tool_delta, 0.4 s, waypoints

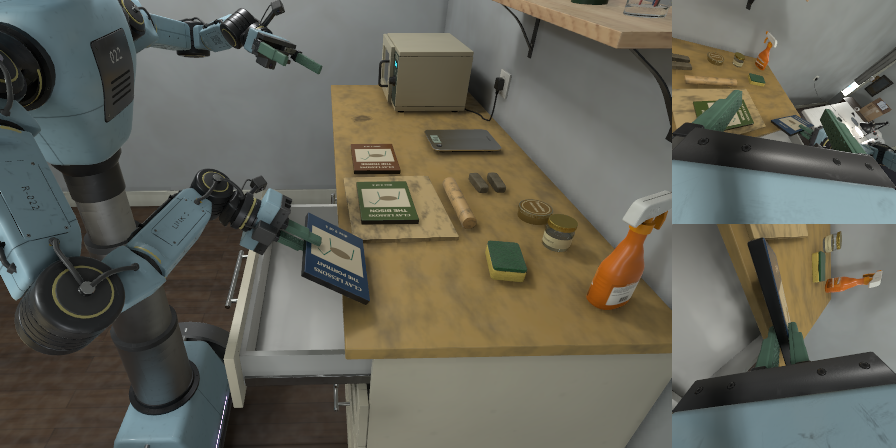R -44 488 665, 85 52 2, 52 -85 1, 14. L -78 236 990, 73 23 -64, -56 -33 -76, 110. Camera 1477, 0 55 83, 100 0 0

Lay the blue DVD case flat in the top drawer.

R533448471518500500498 L500500500
